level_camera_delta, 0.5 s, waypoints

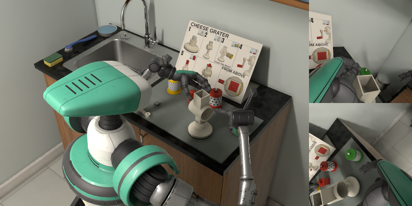R 236 972 1091, -50 41 76, 73 68 12, 92, tips 15 -7 124, 24 101 125, 6 101 125, -10 40 66, -22 39 59. L 148 984 1256, 47 56 -68, -84 4 -54, 82, tips 15 2 124, 21 -95 126, 4 -96 126, -12 -96 122, -27 -95 107. Base. Camera 1201, -3 63 77, 100 4 0

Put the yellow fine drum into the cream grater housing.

R500500500501500500499t500500500i500500500m500501500r500500500l500500500 L440470590499479502502t500501500i500499500m500499500r500499500l500497499 B500500500
